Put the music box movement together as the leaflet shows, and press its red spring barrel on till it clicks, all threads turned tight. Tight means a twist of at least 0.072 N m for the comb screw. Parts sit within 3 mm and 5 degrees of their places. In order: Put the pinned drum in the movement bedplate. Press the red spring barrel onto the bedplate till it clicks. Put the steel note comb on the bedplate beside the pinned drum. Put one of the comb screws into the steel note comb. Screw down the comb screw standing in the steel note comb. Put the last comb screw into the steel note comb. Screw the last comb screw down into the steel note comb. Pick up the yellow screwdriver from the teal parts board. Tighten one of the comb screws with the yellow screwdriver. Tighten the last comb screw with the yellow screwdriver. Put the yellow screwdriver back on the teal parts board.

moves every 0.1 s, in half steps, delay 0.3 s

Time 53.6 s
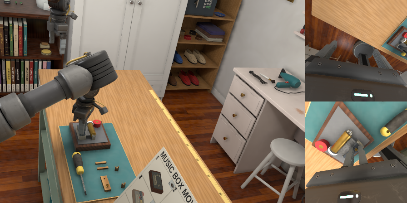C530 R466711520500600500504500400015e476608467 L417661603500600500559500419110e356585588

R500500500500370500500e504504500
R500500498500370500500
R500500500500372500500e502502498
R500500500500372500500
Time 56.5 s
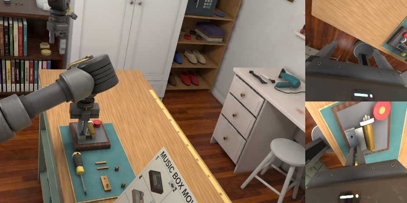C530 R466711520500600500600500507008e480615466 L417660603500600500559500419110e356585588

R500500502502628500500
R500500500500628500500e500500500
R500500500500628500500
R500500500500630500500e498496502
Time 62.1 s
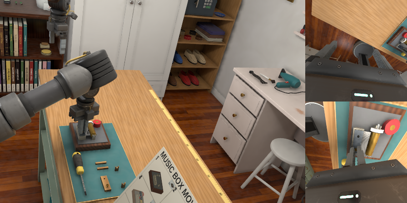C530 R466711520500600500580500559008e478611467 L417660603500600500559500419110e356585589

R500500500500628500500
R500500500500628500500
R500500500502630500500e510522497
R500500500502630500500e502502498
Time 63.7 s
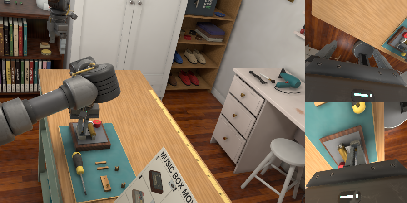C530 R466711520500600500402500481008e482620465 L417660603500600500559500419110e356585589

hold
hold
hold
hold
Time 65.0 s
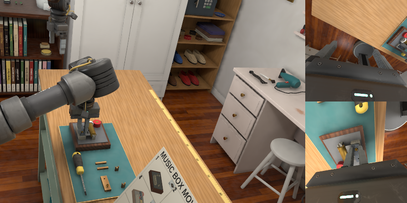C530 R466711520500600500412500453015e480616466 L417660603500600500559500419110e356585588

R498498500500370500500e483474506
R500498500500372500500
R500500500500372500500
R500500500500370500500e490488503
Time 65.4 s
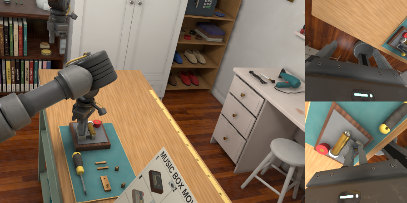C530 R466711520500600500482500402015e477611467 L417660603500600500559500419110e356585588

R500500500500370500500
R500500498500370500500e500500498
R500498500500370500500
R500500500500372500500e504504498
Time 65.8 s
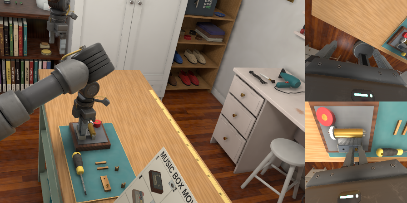C530 R466711520500600500565500424015e474606468 L417661603500600500559500419110e356585589

R500500500500370500500
R500500498500370500500e504504498
R500500500500370500500e502504500
R500500500500372500500e504506498
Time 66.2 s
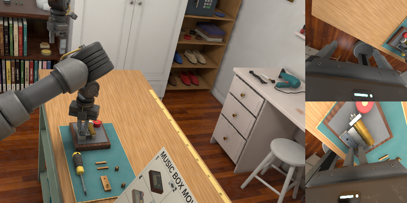C530 R466711520500600500600500503015e474606468 L417660603500600500559500419110e356585588

R500500500500372500500e500500500
R500500500500372500500e500498500
R500500500500372500500
R500500500498380500485
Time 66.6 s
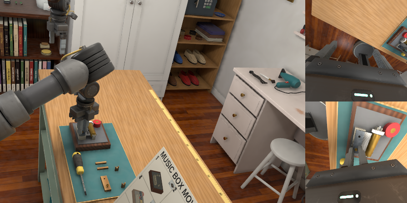C530 R466711520500600500550500587015e474606468 L417661603500600500559500419110e356585588

R500500498498420500500
R500500500500466500500
hold
R500500500500508500500
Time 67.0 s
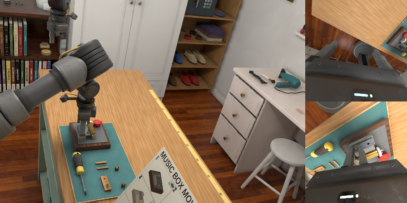C530 R466711520500600500479500598009e473604469 L417660603500600500559500419110e356584589

R500500500500550500500
R500500500500596500500
R500500500500622500500
R500500500502628500500
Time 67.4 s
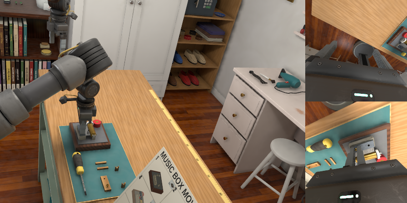C530 R466711520500600500477500597007e472604469 L417660603500600500559500419110e356585589

R500500500502628500500
R500500500502630500500e517522492
R500500500500630500500
R500500500500630500500
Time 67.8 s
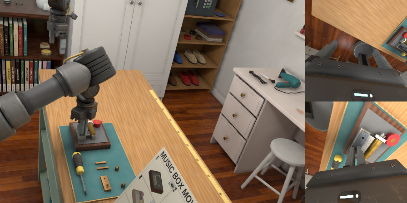C530 R466711520500600500556500583007e476608468 L417660603500600500559500419110e356584589

R500500500500630500500
R500498500500630500500
R500498500502628500500
R500498500502628500500e508518497
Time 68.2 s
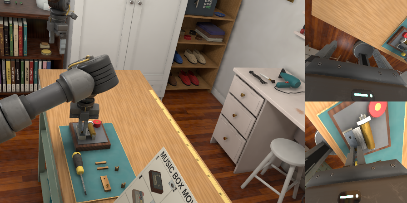C530 R466711520500600500600500507007e479613466 L417660603500600500559500419110e356585589

R500498500500630500500
R500498500500630500500e500504502
R500498500500628500500
R500498500500628500500e498496502
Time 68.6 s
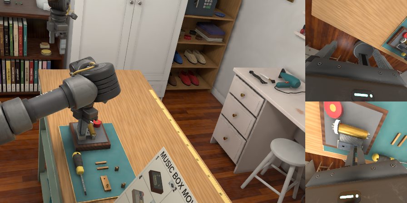C530 R466711520500600500559500419007e482619465 L417660603500600500559500419110e356585589

R500498500500628500500e498496502
R500498500500628500500e498496502
R500498500500628500500e498498502
R500498500500628500500
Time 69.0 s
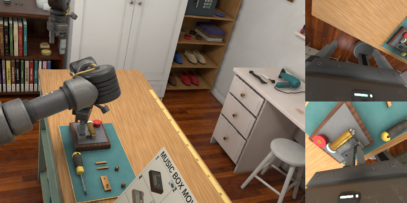C530 R466711520500600500485500401007e483620465 L417660603500600500559500419110e356585588

R500498500500630500500e498498502
R500498500500622500512e498496500
R500498500500580500500
R500498500500534500500
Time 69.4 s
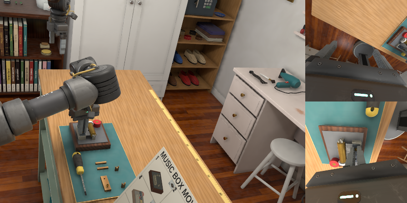C530 R466711520500600500409500459008e483620465 L417661603500600500559500419110e356585589

hold
hold
hold
R498490500
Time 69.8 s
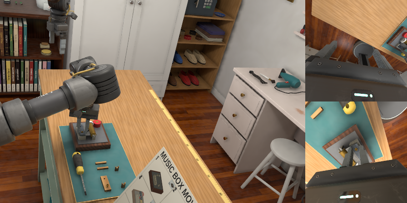C530 R466711520500600500400500494020e482620465 L417660603500600500559500419110e356585588

R498480498500498500500
R503470494500490500500
R507470489500478500500
R512478479500460500500
R517490470500442500500
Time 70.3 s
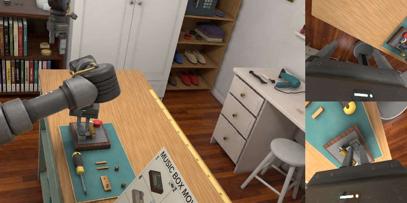C530 R466709520500600500400500493020e482619465 L417661603500600500559500419110e356585588

R524498458500420500500e514480461
R529498451500402500500e513472455
R532498443500390500500
R532500441500384500500
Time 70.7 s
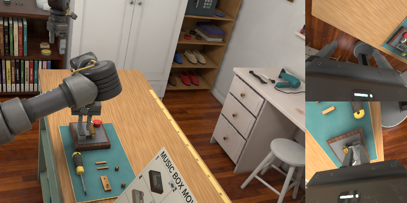C530 R469705515500600500408500462020e484614458 L417661603500600500559500419110e356585588

R534500439500380500500
R534500439498380500500e510478447
R534500439498380500500e508476446
R534498439500378500500e506476444
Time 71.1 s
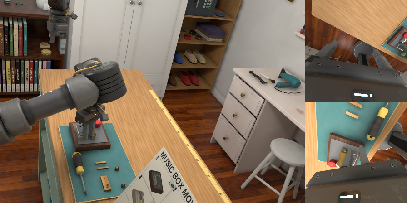C530 R475705506500600500451500413020e487610450 L417661603500600500559500419110e356585589

R534498441500380500500
R534500439500380500500e514502439
R534500439500378500500e517510435
R534500439500378500500e519520432
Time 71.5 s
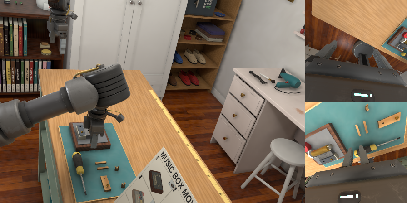C530 R482704492500600500541500409020e489605436 L417660603500600500559500419110e356585589

R536498441500378498500e515516435
R534500441500380500500e513518435
R534500441500380500500e508514439
R532502443500384500500
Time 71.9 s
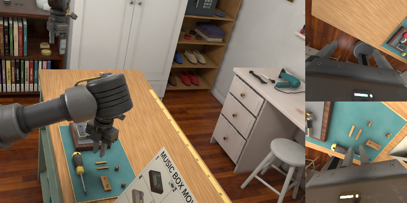C530 R489704480500600500595500469020e493608423 L417661603500600500559500419110e356585588

R529504449500398498500
R525510456498414498500e502512462
R517522468498434500500e509530471
R512534477500452500500
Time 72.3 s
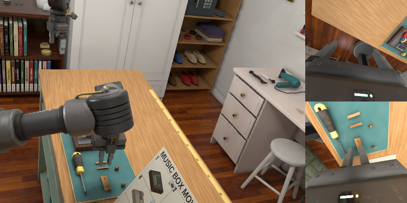C530 R496705470500600501592500540020e494610413 L417660603500600500559500419110e356585589

R507540487500472500500
R505538494500486500500
R502524500
R500514500
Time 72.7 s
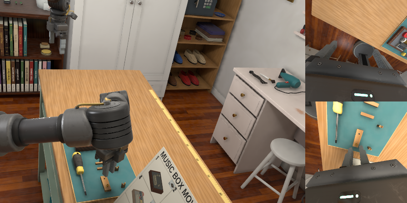C530 R500710462500600500560500580020e495616406 L417660603500600500559500419110e356585588

hold
hold
hold
hold
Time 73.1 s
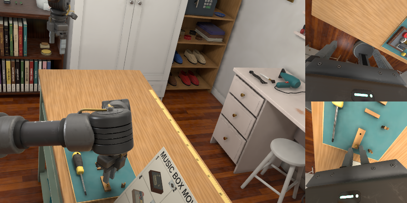C530 R500714462500600500557500582020e496618407 L417660603500600500559500419110e356585588

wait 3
R500514500
R500528500
R500534500
R500530500
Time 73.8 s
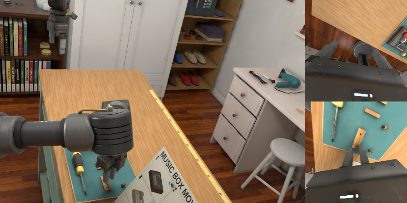C530 R500714462500600500557500582020e496618407 L417660603500600500559500419110e356585588

R498518500e506522503
Re502510500
hold
R500500500500500500480
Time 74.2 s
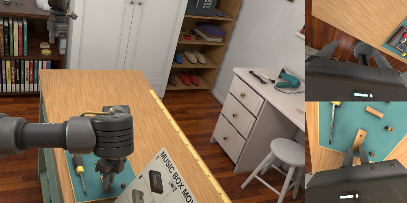C530 R500721462500600500557500582020e498623408 L417660603500600500559500419110e356585589

hold
hold
hold
hold
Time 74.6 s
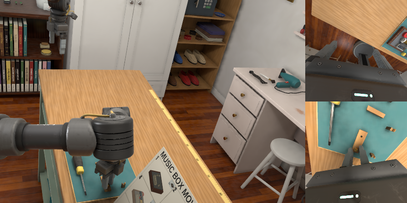C530 R500721462500600500557500582020e498623408 L417660603500600500559500419110e356585588

hold
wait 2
R500484500
R500464500
R497436506500498500500
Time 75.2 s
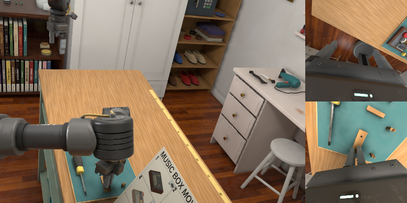C530 R500721462500600500557500582008e498623408 L417660603500600500559500419110e356585588

R493418513500496500500
R483420530500490500500
R473438547498486500500
R460466570498478500500
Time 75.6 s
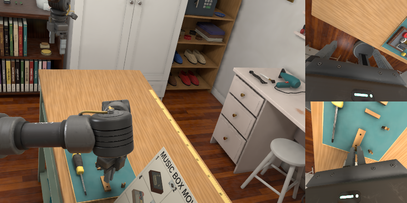C530 R500712463500600500556500583008e496619407 L418660603500600500559500419110e356585588

R450486589500472500500
R441498606500466500500
R435500618500462500500e479486622
R431500625500460500500e470488632
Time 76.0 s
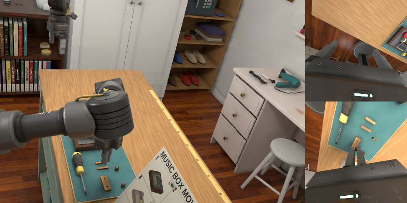C530 R494702473500600500546500589008e494611414 L417660603500600500559500419110e356585588

R428500627502460500500e463494627
R429500625502460500500e455498624
R435500618502462500500
R441504606500466500500
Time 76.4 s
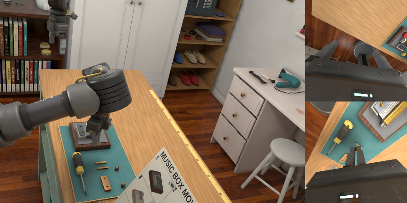C530 R479702500500600499518501598008e488609445 L417660603500600500559500419110e356585588

R451510587500472500500
R461514568500478500500
R475516548502484500500
R485516527
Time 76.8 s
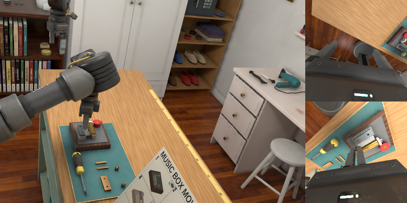C530 R468702520500600499496501600008e480609462 L417661603500600500559500419110e356585589

R495514512502496500500
R500508502
hold
R500500500
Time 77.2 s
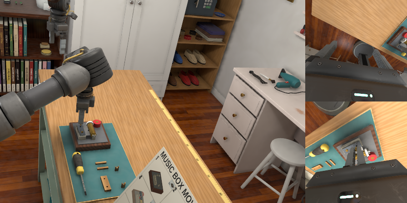C530 R463706529500600500487500599008e474612473 L417661603500600500559500419110e356585589

hold
hold
hold
hold
R500502500
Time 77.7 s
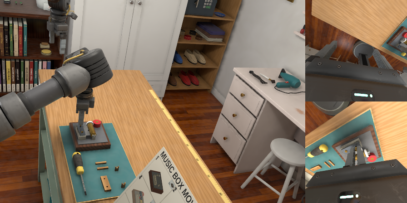C530 R463706529500600500486500599008e474612473 L417660603500600500559500419110e356585589

R498508500
R498510500
R500510500
R500506500
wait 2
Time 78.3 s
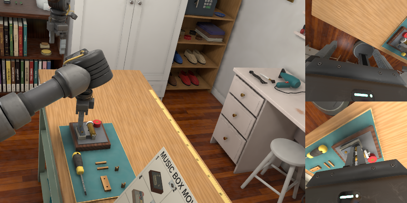C530 R463707529500600500486500599008e474613473 L417660603500600500559500419110e356585589

R500504500
R500508500
R500512498
R500510498500508500500
R500506500500550500500
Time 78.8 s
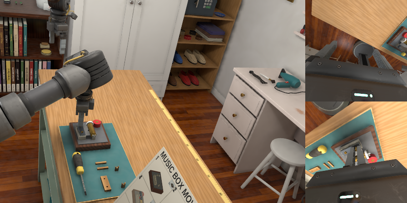C530 R463709529500600500486500599008e474614474 L417660603500600500559500419110e356585589

R500500500500596500500
R500500500500624500500
R500500500500628500500e508520499
R500500500500630500500e502506500
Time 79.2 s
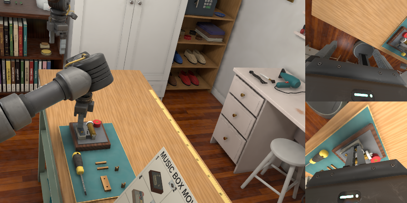C530 R463710529500600500508500600008e475616474 L417660603500600500559500419110e356585589

R500500500500630500500e500500500
R500500500500628500500e500500500
R500500500500628500500e502506500
R500500500500628500500e500502500
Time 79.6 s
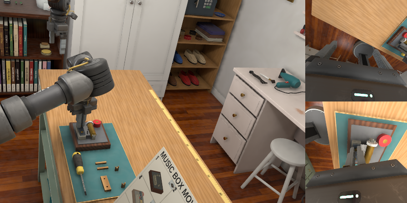C530 R463710529500600500588500547008e476620473 L417660603500600500559500419110e356585588

R500500500500630500500e498496500
R500500500500630500500e500498500
R500500500500628500500e500498500
R500500500500628500500e502502498
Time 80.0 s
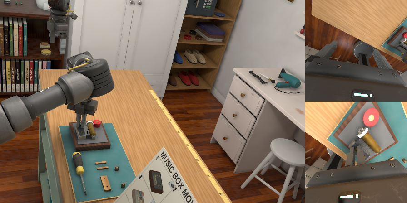C530 R463710529500600500596500472008e477620473 L417661603500600500559500419110e356585588

R500500500500628500500e500500500
R500500500500628500500e502502498
R500500500500628500500e498496500
R500500500500630500500
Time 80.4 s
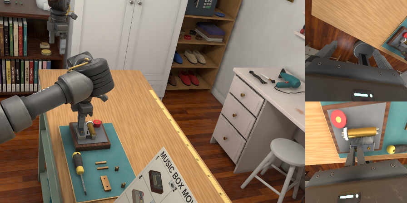C530 R463710529500600500527500404008e477620473 L417660603500600500559500419110e356585589

R500500500500630500500e500498500
R500500500500630500500
R500500500500628500500e498494500
R500500500500628500500
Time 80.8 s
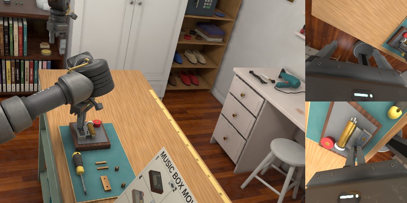C530 R463710529500600500441500419008e477620473 L417660603500600500559500419110e356585588

R500500500500630500500e496494502
R500500502500628500500
R500500502500622500510e502506500
R500500502500580500507
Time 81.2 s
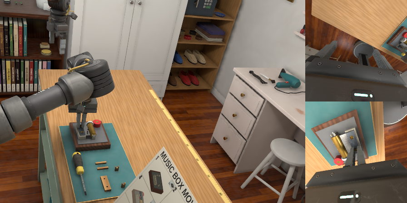C530 R463710529500600500401500483008e477621473 L417660603500600500559500419110e356585589

R500500500500534500500
R498500500
hold
hold
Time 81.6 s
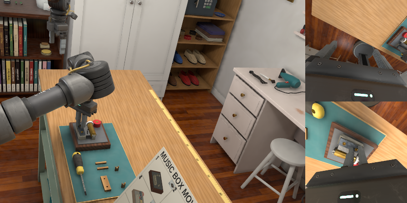C530 R463710529500600500413500550015e477622473 L417660603500600500559500419110e356585588

hold
R500500500500450500500
R500498500500400500500
R500498500500372500500
R500498500500372500500e488470501
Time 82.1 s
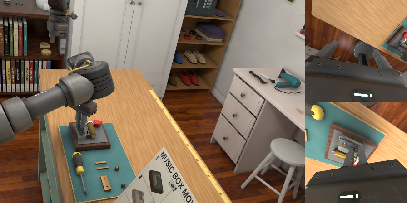C530 R463710529500600500409500541015e477621473 L417660603500600500559500419110e356585588

R500500498500372500500
R500500498500370500500e484466502
R500500500500370500500
R500498500502370500500
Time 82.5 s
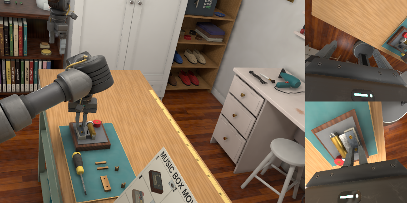C530 R463710529500600500406500466015e475618474 L417660603500600500559500419110e356585588

R500500500500370500500e481472504
R500500498500370500500
R500500500500370500500
R500500500500372500500
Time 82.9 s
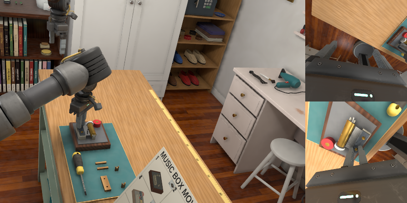C530 R463710529500600500468500405015e472612474 L417661603500600500559500419110e356585589

R502498500500372500500e494492501
R500500500500370500500e500498498
R500500500500372500500e502502498
R500500498500372500500e500500500
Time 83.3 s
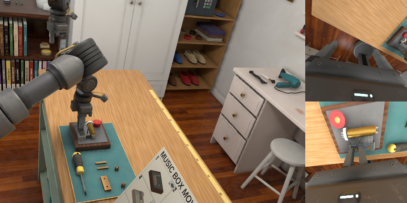C530 R463710529500600500554500416015e468607476 L417661603500600500559500419110e356585589

R500498500500370500500e500500498
R500500500500372500500e500500498
R500500500500372500500e500500500
R500500500500370500500e502502500
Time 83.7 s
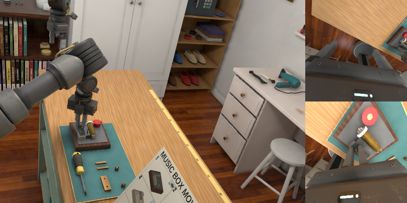C530 R463710529500600500600500501015e468607475 L417660603500600500559500419110e356585589

R500502500500370500500e502500498
R500502500500370500500e498498500
R500500498500372500500e498498500
R500498500500380500485
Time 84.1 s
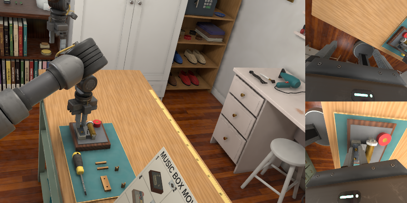C530 R463710529500600500570500572015e468607475 L417660603500600500559500419110e356585588

R500498500500420500500e496496502
hold
R498500500500494500500
R498500500500508500500
